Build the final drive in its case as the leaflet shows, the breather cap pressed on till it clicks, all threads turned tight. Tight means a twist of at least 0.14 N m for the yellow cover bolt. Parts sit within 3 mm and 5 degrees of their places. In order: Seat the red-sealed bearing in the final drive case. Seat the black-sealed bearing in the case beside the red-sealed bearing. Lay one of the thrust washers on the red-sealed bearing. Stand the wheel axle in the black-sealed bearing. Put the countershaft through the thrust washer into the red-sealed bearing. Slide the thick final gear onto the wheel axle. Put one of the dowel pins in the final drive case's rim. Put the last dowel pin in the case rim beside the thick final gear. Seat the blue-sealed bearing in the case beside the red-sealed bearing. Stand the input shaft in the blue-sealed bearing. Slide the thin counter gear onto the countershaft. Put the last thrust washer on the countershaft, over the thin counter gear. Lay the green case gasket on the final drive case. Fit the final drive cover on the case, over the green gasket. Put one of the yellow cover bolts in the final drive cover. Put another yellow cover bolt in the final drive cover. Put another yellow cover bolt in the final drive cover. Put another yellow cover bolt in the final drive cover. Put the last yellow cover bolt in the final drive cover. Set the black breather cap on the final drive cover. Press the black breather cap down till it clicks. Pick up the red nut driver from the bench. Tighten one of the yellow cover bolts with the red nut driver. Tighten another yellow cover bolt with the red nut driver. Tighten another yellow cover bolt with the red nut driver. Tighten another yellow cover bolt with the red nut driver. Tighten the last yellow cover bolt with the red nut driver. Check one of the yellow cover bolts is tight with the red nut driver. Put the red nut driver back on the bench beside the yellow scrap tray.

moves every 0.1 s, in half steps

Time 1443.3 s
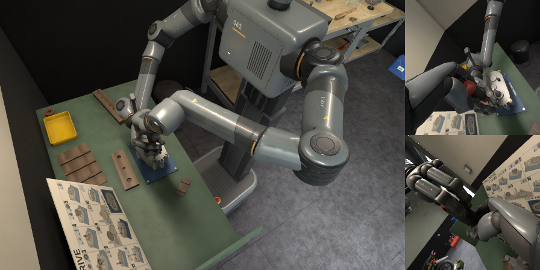C555 R482683361593499463463502407004t516536624i524557625m506557625r486557621e474656480 L477670364500600500570500429029t516476623i526429624m506433623r487459558e571602309

Lt501507501m500489501r500501506
Lt502507501i500496500m500492501
Rt500499500 Lt501503501m500498501r500500505
Li500501500r500500503
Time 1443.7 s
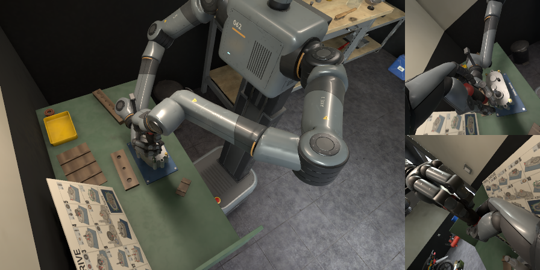C555 R482683361593499463463502407002t517538623i524557625m506557625r486557621e474656480 L477670364500600500570500429044t517484624i526423624m506423624r487460564e571602309

Lt500499500r500500503
hold
hold
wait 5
L500500498500476500500t500501500i500499500m500499500
